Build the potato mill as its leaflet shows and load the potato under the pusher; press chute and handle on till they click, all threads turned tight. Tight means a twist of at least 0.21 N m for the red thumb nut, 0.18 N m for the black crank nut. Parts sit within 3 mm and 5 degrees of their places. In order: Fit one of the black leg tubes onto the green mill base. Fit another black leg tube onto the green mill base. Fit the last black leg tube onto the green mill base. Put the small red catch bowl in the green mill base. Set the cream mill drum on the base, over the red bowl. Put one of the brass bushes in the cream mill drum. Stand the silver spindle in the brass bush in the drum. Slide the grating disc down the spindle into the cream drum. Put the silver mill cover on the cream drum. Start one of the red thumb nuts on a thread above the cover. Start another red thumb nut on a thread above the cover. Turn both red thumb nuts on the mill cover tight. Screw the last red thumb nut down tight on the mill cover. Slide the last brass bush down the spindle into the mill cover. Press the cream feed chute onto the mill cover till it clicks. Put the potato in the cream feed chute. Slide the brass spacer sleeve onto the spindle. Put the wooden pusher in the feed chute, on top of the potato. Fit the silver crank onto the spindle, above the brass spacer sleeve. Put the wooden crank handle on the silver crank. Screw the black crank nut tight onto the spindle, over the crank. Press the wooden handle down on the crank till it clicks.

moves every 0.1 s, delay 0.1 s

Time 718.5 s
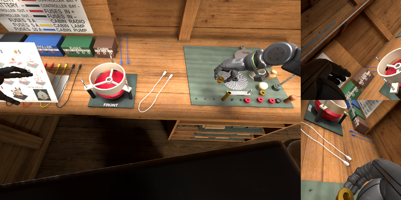C560 R571614338500600500422500563023t513521604i520557605m505556605r492535550l482534545e624555263 L396589307516591539467542416080t513510603i518411604m503410605r489410602l476412586e382589203

R429492505e484515540
R429493505e479515544
R429494505e475516546
R429496505e470515548
R429497505
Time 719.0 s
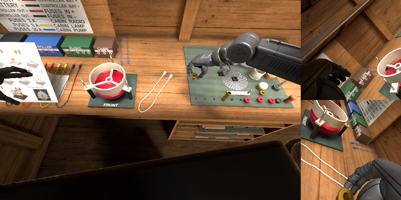C560 R544612341500600499422500563023t513521604i520557605m505556605r492535550l482534545e617561277 L396589307516591539467542416080t513510603i518411604m503410605r489410602l476412586e383589203

R429497506
R429498506
R429499505
R429499505
R429500505
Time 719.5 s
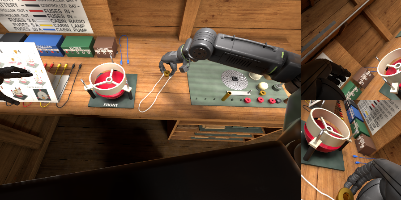C560 R514611344500600499422500563023t513521604i520557605m505556605r492535550l482534545e601567297 L396589307516591539467542416080t513510603i518411604m503410605r489410602l476412586e383589203

R430501505e439508534
R430502505e438506529
R430502505e435504525
R430504505
R430506505
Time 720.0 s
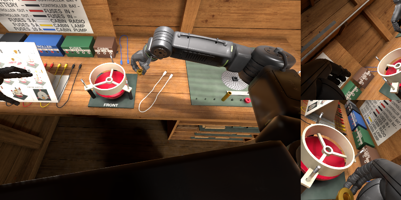C560 R485612347500600499422500563023t513521604i520557605m505556605r492535550l482534545e576571311 L396589307516591539467542416080t513510603i518411604m503410605r489410602l476412586e383589203

R431509505
R433513505
R442519504
R453524503
R470525502t500506499i499496499r500500499
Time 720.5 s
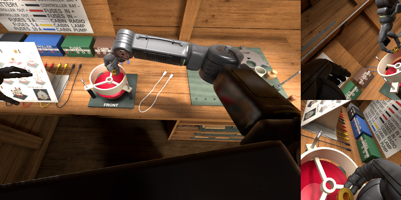C560 R454617349500600499422501563023t513521604i520557605m505556605r492535550l482534545e543574314 L396589307516591539467542416080t513510603i518411604m503410605r489410602l476412586e383589203

R484523501
R495516501e491504497
Re496501499
hold
hold
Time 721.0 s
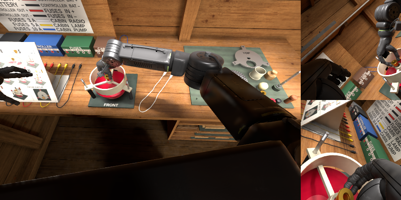C560 R447625350500600500422500563023t513520604i520557605m505556605r492535549l482534545e538576313 L396589307516591539467542416080t513510603i518411604m503410605r489410602l476412586e383589203

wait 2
R502499499500499500500
R503499499
R504499499
R503499499
hold
